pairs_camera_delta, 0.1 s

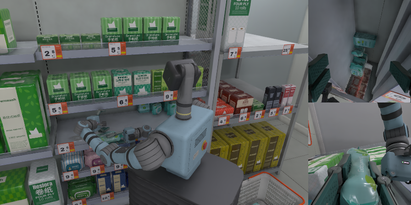R -250 211 1315, -87 15 -47, -3 -97 -24, 28. L -297 102 1394, 32 -13 94, -8 -99 -11, 99. Camera 1519, 1 -91 -41

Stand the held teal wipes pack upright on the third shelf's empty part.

R: position x=+1 y=-5 z=+4 rotation rx=-0.4 ry=+0.0 rz=+0.1 grip=-8 | L: position x=-12 y=-29 z=-31 rotation rx=+0.3 ry=-0.1 rz=-0.1 grip=+2
